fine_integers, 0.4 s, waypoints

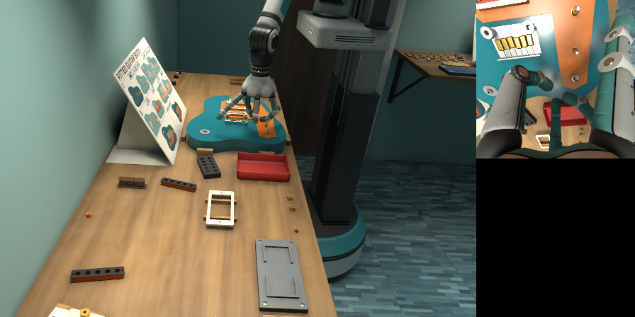R 401 476 89, -1 0 -100, -42 91 1, 24, tips 0 -20 133, 108 -35 133, 11 16 132, -12 16 133, -112 -37 129. Base. Camera 599 1634 600, -11 -87 -49, -99 9 7
40065,47560,8914,6699,-30619,-76,2363,0,-1970,13275,10841,-3496,13328,1147,1599,13241,-1154,1643,13275,-11212,-3660,12933,0,0,0

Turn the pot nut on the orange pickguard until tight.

39576,47617,9089,6722,-30668,-47,2385,0,-1979,13279,11229,-3615,12938,1198,1567,13243,-1177,1676,13286,-11181,-3690,12947,-148,20,4
